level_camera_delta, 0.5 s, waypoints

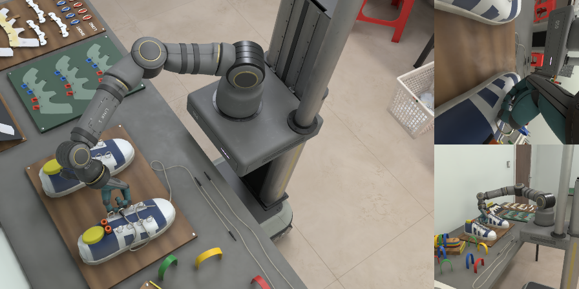R -141 1206 570, 17 73 -66, 73 36 58, 0, tips 15 32 89, 16 43 91, 5 37 59. Base. Camera 2103, 8 83 55, 100 -9 0

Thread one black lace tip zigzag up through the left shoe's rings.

R497521511503507484500t501505497i501496497m500500496 B500500500
